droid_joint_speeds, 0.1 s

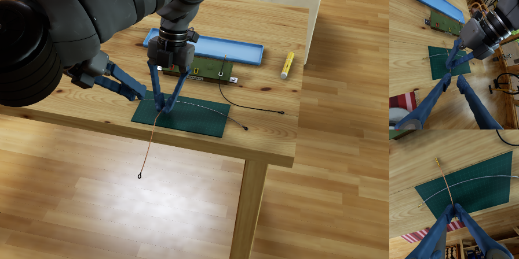R joints -66 136 25 94 139 -63 55, 467 -376 826, -22 6 -97, -27 -96 0, 0. L joints 46 -7 -76 97 46 -79 -84, 414 -318 899, 35 -66 -66, -41 -75 53, 16. Camera -504 -520 1582, 76 5 -64, 11 -99 5

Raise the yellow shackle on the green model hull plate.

[0.03, 0.02, 0.05, -0.26, 0.43, -0.44, -0.06, 1.00, 0.04, -0.20, -0.04, -0.17, -0.10, -0.17, 0.11, 0.87]
